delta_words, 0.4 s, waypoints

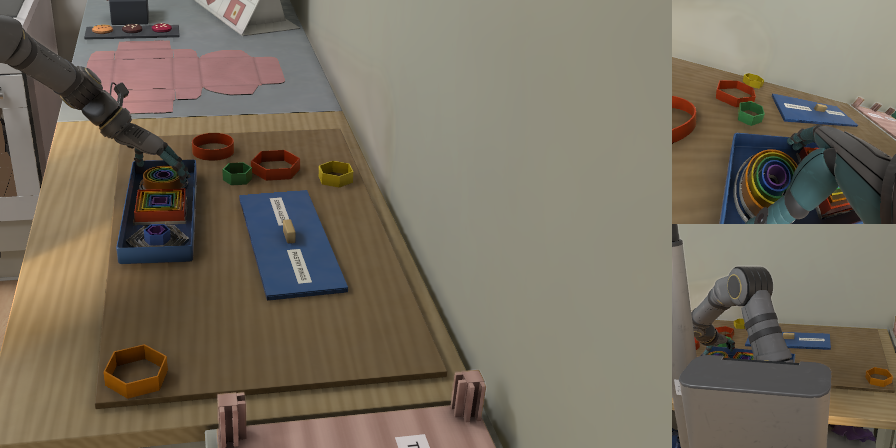R -312 751 1489, 19 93 31, 87 -1 -49, 81, tips 13 -15 101, 17 96 100, 4 97 100. Base. Camera 1661, 2 50 87, 100 -3 0

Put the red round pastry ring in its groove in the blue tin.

R right 42 up 47 near 27 tipnear 6 tipleft 4t501497499i501500500m500499501 B500500500
